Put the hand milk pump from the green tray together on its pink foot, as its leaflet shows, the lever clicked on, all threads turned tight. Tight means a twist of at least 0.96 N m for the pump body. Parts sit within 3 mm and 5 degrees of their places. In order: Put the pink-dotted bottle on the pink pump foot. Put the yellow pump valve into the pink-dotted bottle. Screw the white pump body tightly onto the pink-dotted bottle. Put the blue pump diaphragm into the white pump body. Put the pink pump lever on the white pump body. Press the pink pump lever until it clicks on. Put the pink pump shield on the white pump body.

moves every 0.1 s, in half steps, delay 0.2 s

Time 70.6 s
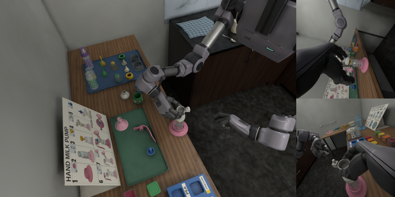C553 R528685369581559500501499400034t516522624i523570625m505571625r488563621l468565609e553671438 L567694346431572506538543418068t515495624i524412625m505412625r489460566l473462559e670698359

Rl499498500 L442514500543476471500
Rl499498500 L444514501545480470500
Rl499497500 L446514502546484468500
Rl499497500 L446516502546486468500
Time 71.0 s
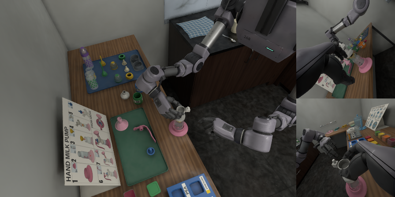C553 R528685369581559500501499400034t516522624i523570625m505571625r488563621l468565609e553671438 L554698346446582520562555444068t515495624i524412625m505412625r489460566l473462559e652699365

Rt503544480l499497499 L447516504545490467500
Rl499498499 L451518506542494467500
Rl499497500 L453518509542496467500
Rl499498500 L456518512543498464500
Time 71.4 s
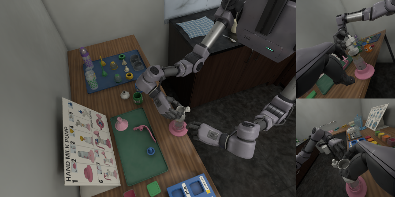C553 R528685369581559500501499400034t515522624i523570625m505571625r488563621l468565609e553672438 L543701348465581546580552469068t515495624i524412625m505412625r489460566l473462559e638694364

Rl499498500 L457518513542502462500
Rl499497499 L455520517540506461500
Rl499497499 L458522518535508460500
Rl499497500 L465522520532508460500
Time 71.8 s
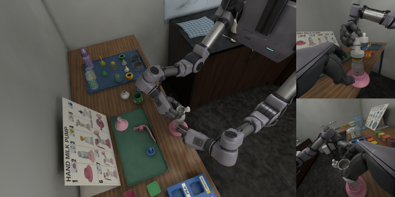C553 R528685369581559500501499400034t515522624i523570625m505571625r488563621l468566609e553672438 L534705352487568572592535484068t515495624i524412625m505412625r489460566l473462559e623685360

Rl498498500 L474522528527510461500
Rl498498500 L483522534523510464500
Rt505544480l499497500 L490518533516508472500
Rl499497500 L499512524509506483500
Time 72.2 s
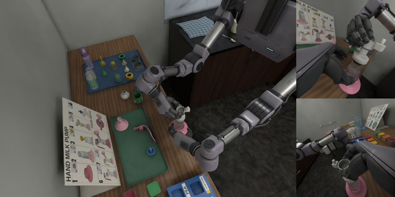C553 R528685369581559500501499400034t515522624i523570625m505571625r488564621l468566609e553672438 L528709358511550586598510482068t515495624i524412625m505412625r489460566l473462559e609671356

R500500500l499497500 L501506512504504492500
Rl499497499
Rr500495499l499496499
Rl498497499
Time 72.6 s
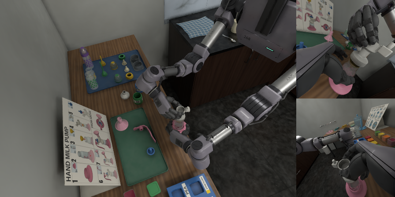C553 R528685369581559500501499400034t515522624i523570625m505571625r488564621l468566609e553671438 L527711363520542589598500478068t515495624i524412625m505412625r489460566l473462559e605665355

Rl498498500 L501502502t500498500i500501500m500502500
R497504500502498499500l498498500 L502508509m500501500
R497510500502498496500m500484494r500496499l498498500 L504514518t500493500i500503500m500503500r500500498l500500499
R497514500500500497500l498497500 L505516522t500498500r500501500l500500501
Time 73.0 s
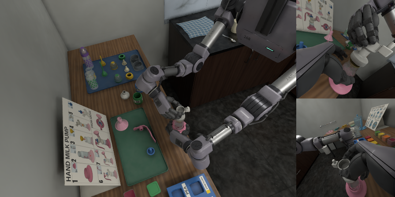C553 R528685369581559500501499400034t515522624i523570625m505571625r488564621l468566609e553671438 L528711363519542589598500478066t515494624i524412625m505413625r489460566l473462559e605666356

R500518500l498497500 L506516523i500501500m500501500r500500501l500500501
R500516500l498497500 L505516522t500496500i500503500m500503500r500500501l500501500
R500514500l498497500 L504512518t500499500i500501500m500501500l500501500
Rl498497499 L501508512l500500499
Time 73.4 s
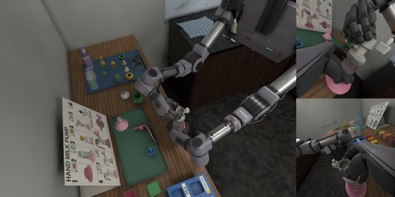C553 R527688369582558501501500400034t515522624i523570625m505571625r488564622l468566609e552671438 L528714367519542589598500478061t515491624i524414625m505415625r489460566l473462560e607672360

Rl498497499 L501506507t500495500i500503500m500503500r500500499
Rl498497500 L501504504t500499500i500501500m500502500r500501500l500499500
Rl498498500 Lt500498500i500501500r500501500
Rl498498500 Lt500502500r500500501
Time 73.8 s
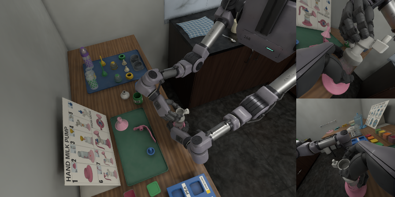C553 R527689369582558501501499400034t515522624i523570625m505571625r488564622l468566609e552671438 L529716370519542589598500478054t515487624i524417625m505417625r489460566l473463559e608673362

Rl498497500
Rl498497500 Lt500499500i500502500m500502500
Rl498497500 L502500499500498500500t500495500i500505500m500505500
R500502500l498497499 Lm500505500
Rl498496499 Lt500496500i500505500m500500499
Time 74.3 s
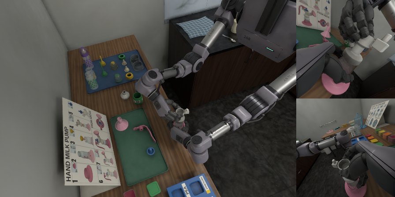C553 R527689369582558501501500400034t515522624i523570625m505571625r488564622l468566609e552671438 L529716370519542589598500479053t515487624i524418625m505419625r489460567l473462559e609674362

Rl498497499 Lt500493499m500504499r500500499
R500502503501510502500m500485495l498498500 L500500500499494498500t502474494i499512498m500514496r500500497l500500498
R501502504501524502500l498498500 L500502500499484498500t504458485i498521495m500523493
R503502508502542499500i498474491l498498500 L504502502500470500500t505454482i498524494m500525492r500500497l500500497
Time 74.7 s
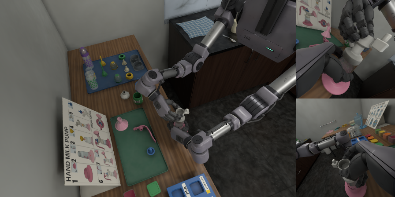C553 R527689368582558500500499400034t515522624i523570625m505571625r488564622l468566609e553672439 L529716370518542589598500480048t515484624i523422626m505420625r489460566l473462559e610676363

R503502510502556499500l498497500 L506502501500458500500t506456483i498524494m500526492r500500497
R506502511500564500500l498497500 L506502501502452499500t506459485i498523495r500500497l500500498
R506500511500566500500t506544481r500495498l498497500 L504500499503452500500t504470491i499517497m500519495
R505500509500558500500l498496499 L504500499501458502500t501489498i500506499m500506499r500500501l500500501
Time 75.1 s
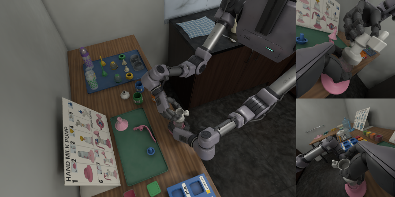C553 R527689369577558473467500406034t514522624i523570625m505571625r488564622l468567609e566687447 L529716370497543590600500504043t514480624i523423625m505420625r489460562l473462556e623690374

R505500506499542498500l498496499 L504500499500468500500t500499500i500499500m500499500r500500502l500500501
R501500502502526499500r500493498l498497499 L500500497500480500500t500499500
Rl498497500 L499500498500490500500t500500499i500499500m500499500
R499500498500494500500l498497500 L499500496500504500500t500500499
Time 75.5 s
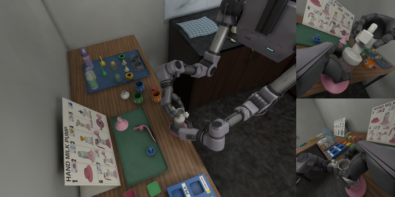C553 R528689369561558446434499425034t514522624i523570625m505571625r488564622l468567609e581694449 L529716370472542586595500531047t514482624i523422625m505419625r489460562l473462556e631696384

R498500497500478500500r500495498l498497500 L499500498500516500500t500502500i500498500m500497500
R495500494502458499500t506544480l498497500 L496500498500530500500i500497500
R494500492502442499500l498497500 L494500499500542500500
R492500493501434502500r500494498l498497500 L493498498500546500500i500500499m500501500
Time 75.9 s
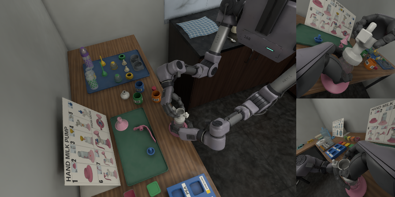C553 R528690369566558452442500419034t515522624i523570625m505571625r488564621l468566609e574691449 L529717370478543588597500525051t514485624i524420625m505417625r489460563l473462556e628694379

R495500494500434500500l498497500 L496498498500548500500t501499501i500502500m500502500r500500503l500500503
R498498494500446500500l498497500 L496498498500540500500t501500501i500505500m500505500
R499498496500458500500l498497500 L497498500500530500500i500505500m500505500
R500498497500474500500l498497499 L501500502500520500500i500505500m500505500r500500501
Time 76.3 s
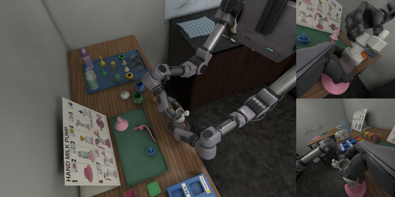C553 R527690369581558487484500401034t515522624i523570625m505571625r488563621l468566609e556677442 L529717370508542590600500491052t514485624i524420625m505417625r489460564l473462558e614681366

Rl498497499 Li500499500m500502500
R501500502503506500500l498497499 L503500500500496500500t501481497i499507499m500508498r500500499l500500499
R501502504503522500500r500495498l497498500 L503502500500484500500t503463490i499517497m500516495r500500497l500500497
R502502509501542502500l497498500 L503502500499470498500t505452481i498525494m500524491
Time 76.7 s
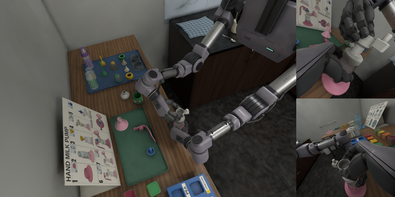C553 R527689368582558499499499400034t516522624i523570625m505571625r488563621l468565609e553673439 L529716370518542589598500480049t515486625i523422625m505421626r489460566l473462559e610676363

R503502510500558500500l497498500 L506502501499458498500t505457483i498523494r500500497l500500498
R506502511500564500500l498497500 L507502502500452500500t506459485i498524494m500525492r500500497l500500498
R506500511502566499500l498497500 L506500501501452502500t504470492i499517497m500519495r500500498
R505500509502556499500l498497500 L504500499503458500500t501490498i500506499m500506499r500500501l500499500
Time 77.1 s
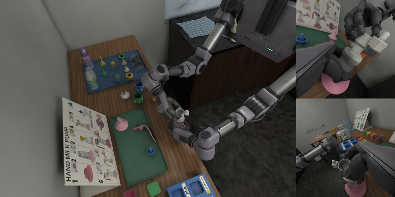C553 R527690369577558472466500406034t514522624i523570625m505571625r488564621l468567609e566687447 L529717370496543590600500504043t513480624i523424625m505421625r489460562l473462556e623690374

R502500506500544500500l498497499 L502500499503468500500t499500500i500499500m500499500r500500502l500500501
R500500503500526500500l498496499 L499500498500480500500t500500499
Rl498497500 Lt500499500m500499500
R499500498500492500500l497497500 L499500498500504500500t501500500i500499500
